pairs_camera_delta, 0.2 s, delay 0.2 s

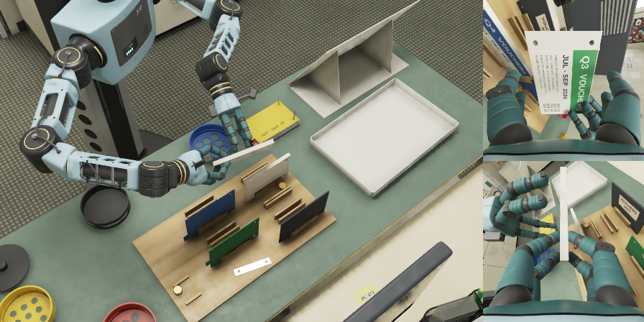R -56 3 1295, 65 -17 74, 36 93 -11, 4, tips 19 -9 130, 19 11 131, -19 11 130, -19 -10 130. L 0 -49 1338, 37 93 -10, 2 -11 -99, 112, tips 19 70 129, 19 -70 129, -19 -70 129, -19 70 129. Base. Camera 1297, 0 -58 -81

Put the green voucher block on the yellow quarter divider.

R: position x=+0 y=+0 z=+0 rotation rx=+0.1 ry=+0.1 rz=-0.1 grip=-4 thumb thumb_x=+0 thumb_y=+27 thumb_z=-17 index index_x=+0 index_y=-40 index_z=-31 middle middle_x=+0 middle_y=-39 middle_z=-31 ring ring_x=+0 ring_y=+37 ring_z=-29 | L: position x=+11 y=+28 z=-2 rotation rx=-0.1 ry=+0.1 rz=-0.1 thumb thumb_x=+0 thumb_y=-2 thumb_z=+1 index index_x=+0 index_y=+3 index_z=+1 middle middle_x=+0 middle_y=+3 middle_z=+1 ring ring_x=+0 ring_y=-3 ring_z=+1 | base forward=+0 left=+0 turn_left=+0.0
